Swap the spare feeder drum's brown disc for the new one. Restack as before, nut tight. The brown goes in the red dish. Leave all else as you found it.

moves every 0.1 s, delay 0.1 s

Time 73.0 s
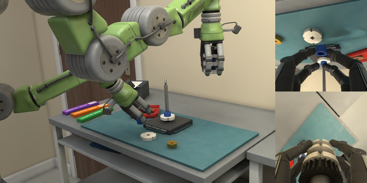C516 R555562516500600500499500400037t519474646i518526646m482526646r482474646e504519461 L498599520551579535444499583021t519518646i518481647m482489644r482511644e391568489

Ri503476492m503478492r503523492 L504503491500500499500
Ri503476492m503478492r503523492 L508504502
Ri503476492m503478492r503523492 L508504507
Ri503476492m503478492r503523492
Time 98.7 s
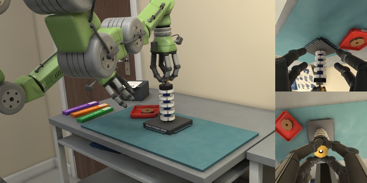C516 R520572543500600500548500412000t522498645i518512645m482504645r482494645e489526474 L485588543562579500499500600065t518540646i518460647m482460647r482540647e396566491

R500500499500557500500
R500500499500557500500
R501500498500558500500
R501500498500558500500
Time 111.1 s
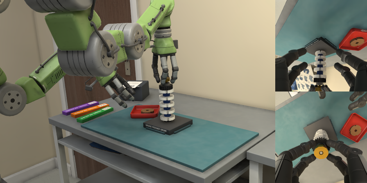C516 R520573543500600500446500584024t519480646i518520647m482520647r482480647e489528475 L485589544562579500499500600065t518540646i518460647m482460647r482540647e397567491

R500499498501443500500
R500499498500443500500
R499499499500443500500
R499499499500443500500
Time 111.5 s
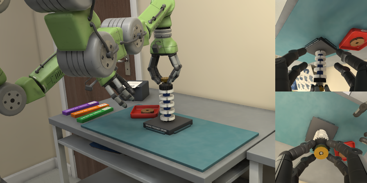C516 R520573543500600500404500528024t519480646i518520647m482520647r482480647e489526474 L485589544562579500499500600065t518540646i518460647m482460647r482540647e397567491

R499499499500443500500
R500499499500443500500e500496500
R500499499500443500500
R500499498500443500500e500499500
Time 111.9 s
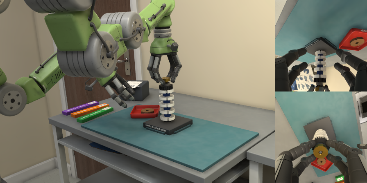C516 R520574543500600500415499448024t519480646i518520647m482520647r482480647e489522474 L485589544562579500499500600065t518540646i518460647m482460647r482540647e397567491

R499499499501443500500e500502500 Le500498500
R499500499501443500500
R500499499500443500500e501499500
R500499498500443500500
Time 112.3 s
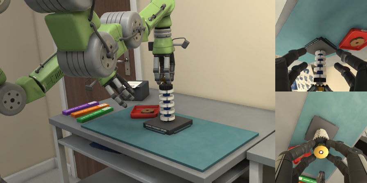C516 R520573543500600500480500402023t519480646i518520647m482520647r482480647e488522473 L485588544562579500499500600065t518540646i518460647m482460647r482540647e397567491

R500499499500443500500e500502501 Le501500501
R499499499500443500500e500503500
R499500498500443500500e500502500
R500499498500446500500e500500499
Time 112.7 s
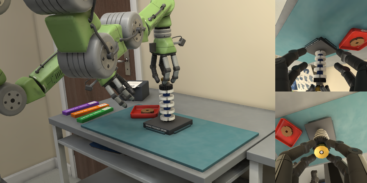C516 R520573543500600500567500426023t519480646i518520647m482520647r482480647e488522474 L485589544562579500499500600065t518540646i518460647m482460647r482540647e397567491

R500499498500465500500
hold
hold
hold
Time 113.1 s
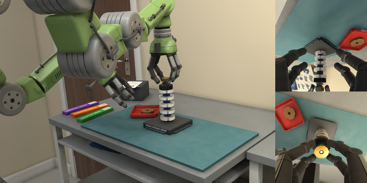C516 R520573543500600500586500449023t519480646i518520647m482520647r482480647e488522474 L485589544562579500499500600065t518540646i518460647m482460647r482540647e397567491

Rt500504500i500494500m500494500r500505500
hold
Rt500504501i500494500m500494500r500505500
Rt500504501i500494500m500494500r500505500
Rt499505500i500499500m500494500r500505500
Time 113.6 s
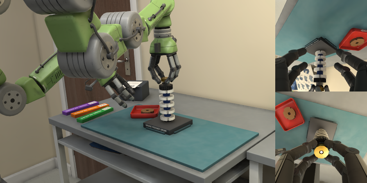C516 R520573543500600500586500449013t519485647i518514647m482513647r482486647e488522474 L485589544562579500499500600065t518540646i518460647m482460647r482540647e397567491

Rt499506499m500494499r500505500
Rt500501499m500493499r500505500
Rt500502499i500497499m500497499r500502499
Rt500506497i500490496m500491496r500507497
Rt500510496i500485494m500486493r500511494
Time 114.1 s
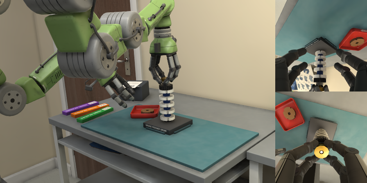C516 R520573543500600500586500449012t519487647i518515647m482511648r482489647e488522474 L485589544562579500499500600065t518540646i518460647m482460647r482540647e397567491

R500499499500512500500m500487494r500511495
R499499499500534500500r500511495
R499499499501551500500m500488495
R499499499501557500500t499508497i500488495r500511495
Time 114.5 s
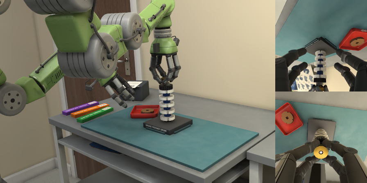C516 R520574543500600499566500425005t520490646i518511646m482508646r482491646e489524474 L485589544562579500499500600065t518540646i518460647m482460647r482540647e397567491

R499499499500558500500t499509496i500486494m500486493r500513494
R499499499500558500500t499510495i500485493m500485492r500514493
R499499499500557500500i500484493r500515493
R499499499500557500500t499510496m500485493
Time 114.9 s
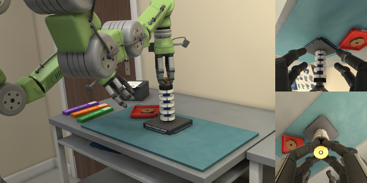C516 R520574543500600500499500400004t520490646i518511646m482507646r482491646e489528474 L485589544562579500499500600065t518540646i518460647m482460647r482540647e397567491

R500498499500558500500
R500498499500558500500
R500499499500558500500
R499499498500558500500e501504503
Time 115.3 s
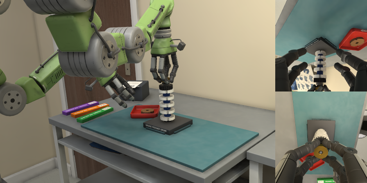C516 R520574544500600500425500434003t520491646i518510646m482507646r482491646e489532475 L485589544562579500499500600065t518540646i518460647m482460647r482540647e397567491

R499498498500558500500
R500499498500557500500e501498501 Le501501501
R500499498500557500500
R499499498500558500500e501500502
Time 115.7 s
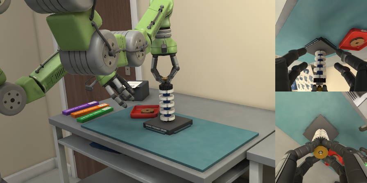C516 R520574544500600500401500511003t520491646i518510646m482507646r482491646e489534476 L485589544562579500499500600065t518540646i518460647m482460647r482540647e397567491

R499499498500558500500e501500501
R499499497500558500500e501499501
R499499497501558500500e501501501
R498499498501558500500e501500501
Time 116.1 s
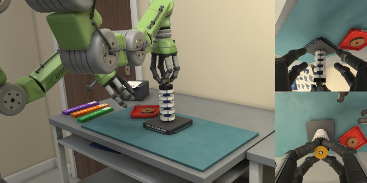C516 R520574544500600500441500581003t520491646i518510646m482507646r482491646e490534476 L485589544562579500499500600065t518540646i518460647m482460647r482540647e397567491

R498498498500558500500e501499501
R498499498500558501500e501499502
R498499498501557500500e501500501
R498499498500557500500e500500501
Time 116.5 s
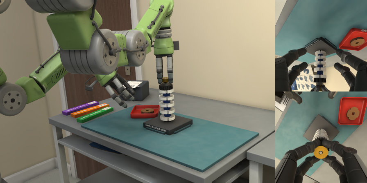C516 R520574544500600500521500598003t520491646i518510646m482507646r482491646e490534476 L485589544562579500499500600065t518540646i518460647m482460647r482540647e397567491

R498499498500558500500
R498499498500558500500
R498499499501545500500
R498499499500523500500
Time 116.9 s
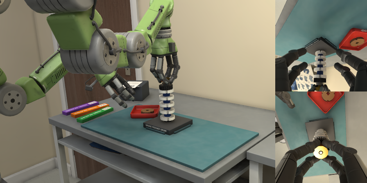C516 R520574543500600500590500543003t520491646i518510646m482507646r482491646e490537477 L485589544562579500499500600065t518540646i518460647m482460647r482540647e397567491

R498498499500507500500
hold
hold
Rt499507496i500487494m500487494r500512494
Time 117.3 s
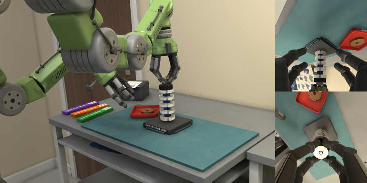C516 R520574543500600500595500531003t520491646i518510646m482507646r482491646e490537477 L485589544562579500499500600065t518540646i518460647m482460647r482540647e397567491

R498499499500498500500t499500498i500496497m500497497r500503497
Rt499492500i500506500m500508500r500493500
R498498499500497500500t499490501i500509501m500512501r500490501
R498498499500496500500t499490502i500509501m500513501r500489502
R499499499500492500500t499495501m500510501
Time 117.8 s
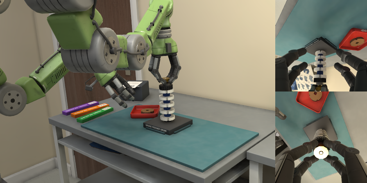C516 R520574543500600500594500533014t519484646i518515646m482513646r482486646e490537477 L485589543562579500499500600065t518540646i518460647m482460647r482540647e397567491

R500500499500474500500t499499500i500502500m500504500r500497500
R500500498500455500500m500499500r500501500
R500500498500445500500t500501500r500501500
R500499498500443500500
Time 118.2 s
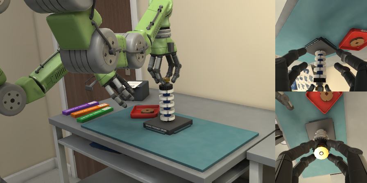C516 R520574544501600500570500571024t518480646i518520647m482521647r482480647e489535476 L485589544562579500499500600065t518540646i518460647m482460647r482540647e397567491

R500499498500443500500
R500499499500443500500
R499499499500443500500
R499499499500443500500
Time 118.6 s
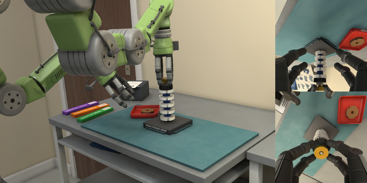C516 R520574543500600500495500600023t518481647i518520647m482520646r482480647e489532475 L485589544562579500499500600065t518540646i518460647m482460647r482540647e397567491

R499499498500443500500
R500499498500443500500
R500499499500443500500
R500499499500443500500
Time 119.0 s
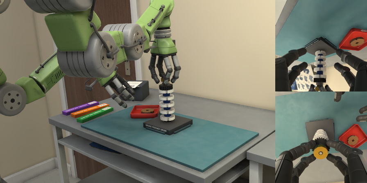C516 R520574543500600500423500564023t518481647i518520647m482520646r482480647e489528474 L485589544562579500499500600065t518540646i518460647m482460647r482540647e397567491

R500499499500443500500
R499499498500443500500e500482499 Le501501501
R499499499500443500500
R499499499500443500500e500494500
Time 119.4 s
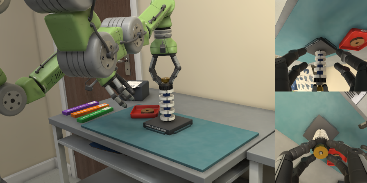C516 R520574543500600500400500497023t518481647i518520647m482520646r482480647e489524474 L485589544562579500499500600065t518540646i518460647m482460647r482540647e397567491

R500500498500443500500 Le499498499
R500499498500443500500e500500500
R500498499501443500500e500503501 Le499497499
R499500499500443500500
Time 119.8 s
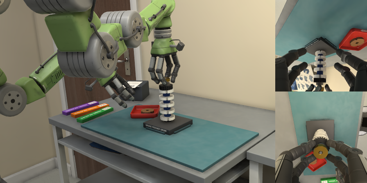C516 R520574543500600500435499424023t518481647i518520647m482520646r482480647e489521474 L485588544562579500499500600065t518540646i518460647m482460647r482540647e397567491

R500499498500443500500e500499500
R499500498500443500500e500502500
R500499499501443500500e500502499
R500499499501443500500e500500500
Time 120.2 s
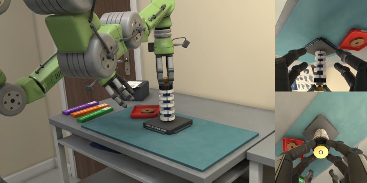C516 R519574543500600499521500402023t518481647i518520647m482520646r482480647e488522474 L485589544562579500499500600065t518540646i518460647m482460647r482540647e397567491

R500499498500443500500e501500500
R499499498500447500500e500500500
R500499499500465500500
hold
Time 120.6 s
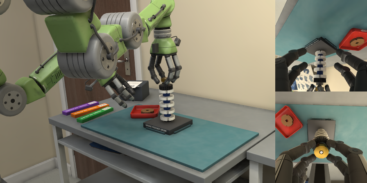C516 R520574543500600500580500439023t518481647i518520647m482520646r482480647e488522473 L485589544562579500499500600065t518540646i518460647m482460647r482540647e397567491

hold
hold
Rt500505500i500495500m500495500r500505500
hold
Rt500505500i500495500m500495500r500505500
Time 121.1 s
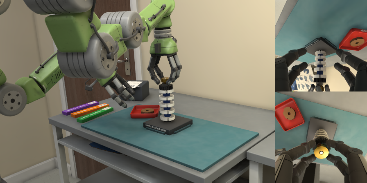C516 R520574543500600500586500449021t518482647i518519647m482519646r482481647e488522474 L485589544562579500499500600065t518540646i518460647m482460647r482540647e397567491

Rt500505500i500495500m500495500r500505500
Rt500505500i500495500m500495500r500505500
Rt501500500i500499500m500495500r500505500
Rt500502499i500498499m500499499r500501499
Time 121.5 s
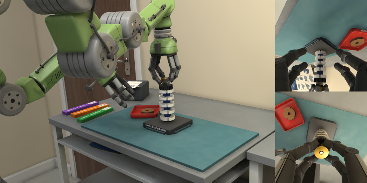C516 R520574543500600500586500449011t519487647i518514647m482513647r482488647e488522474 L485589544562579500499500600065t518540646i518460647m482460647r482540647e397567491

Rt500506498i500492497m500493497r500507497
Rt500510496i500487495m500488495r500512495
Ri500487495m500488495r500512495
R499499499500512500500
R499498499500534500500
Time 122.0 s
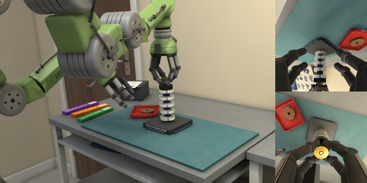C516 R520574543500600499583500444004t520491646i518511646m482510646r482491646e489522474 L485589544562579500499500600065t518540646i518460647m482460647r482540647e397567491

R499498499500551500500i500489495m500490495r500510495
R499498499500557499500t499507497i500487495m500488495r500512495
R499498498500558499500t499508496i500486493m500487494r500513493
R499498498501558500500t499509496i500485493m500486494r500514493
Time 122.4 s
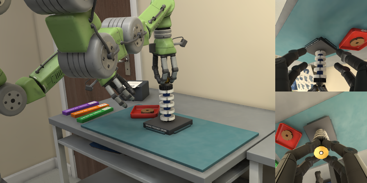C516 R520574543500600499520499402003t520491645i518510646m482509645r482491646e489526474 L485589544562579500499500600065t518540646i518460647m482460647r482540647e397567491

R499499499501558500500
R499498499500558500500
R499498498500557500500
R499498499500557500500
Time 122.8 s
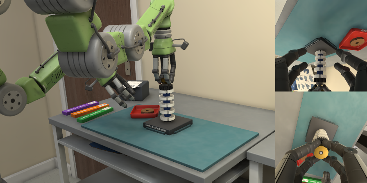C516 R520574543500600500449500414002t520492645i518510646m482508645r482491645e489530475 L485589544562579500499500600065t518540646i518460647m482460647r482540647e397567491

R499498499500558500500
R499498498500558500500
R499498498500558500500e501502503
R499498498500558500500e501499502
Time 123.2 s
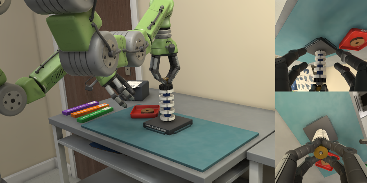C516 R520574544500600500402500480002t520492645i518510646m482508645r482491646e489534476 L485589544562579500499500600065t518540646i518460647m482460647r482540647e397567491

R499498498500558500500e501498502
R499498498500558500500e501498502
R499498498500558500500
R499498498501557500500e501500501 Le501501501
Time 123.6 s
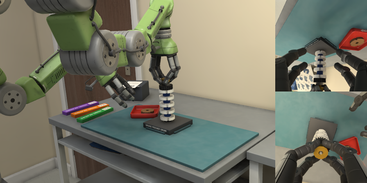C516 R520574544500600500419500559002t520492645i518509646m482508645r482491646e489534476 L485589544562579500499500600065t518540646i518460647m482460647r482540647e397567491

R499498498501557500500e501499501
R499498498500558500500e501498501
R499498498500558500500e501499501
R498498498500558500500e501500500
